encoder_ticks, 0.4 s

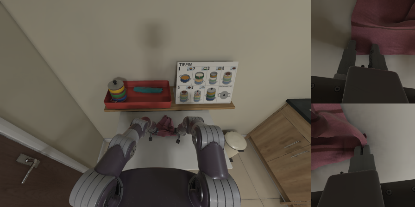R joints 2 74 46 41 5 2 0, 524 -203 41, 30 -1 -95, -12 -99 -3, 2. L joints -20 101 4 47 1 16 -1, 541 17 20, 20 -8 -98, -34 -94 0, 25. Torso joints 892. Base. Head 0 48. Camera 23 -1 1016, 67 0 -74, 0 -100 0
2068,2891,2570,2512,2109,2068,2050,2,1825,3198,2088,2582,2057,2227,2036,25,892,0,0,2048,2047,2594

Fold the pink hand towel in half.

2069,2891,2570,2513,2109,2068,2051,0,1825,3216,2080,2563,2057,2236,2037,25,892,0,0,2048,2047,2594
